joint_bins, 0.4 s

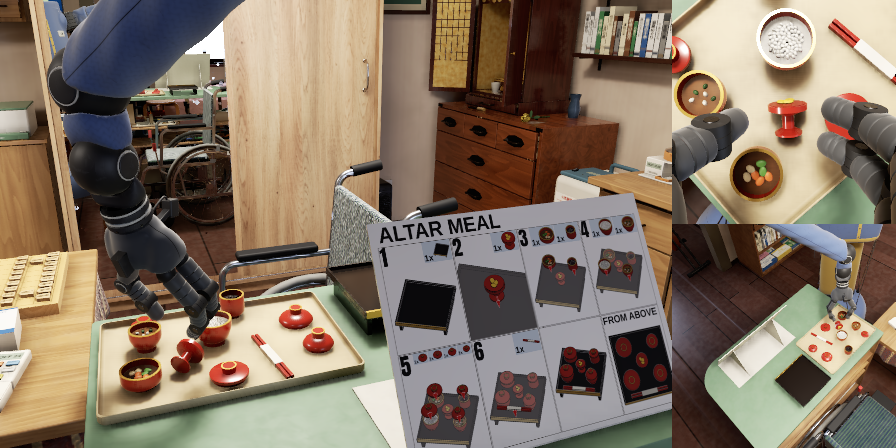R joints 112 23 -126 125 -58 -20 -88, 675 -61 97, 36 3 -93, 9 -100 0, 55, tips 0 -40 177, 15 38 178, -15 39 178. Torso joints 691. Base. Camera 117 -639 502, 83 46 -33, 48 -87 0

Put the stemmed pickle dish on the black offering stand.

124 129 137 93 121 203 100 94 128 128 128 128 128 128 128 128 128 128 128 128 128
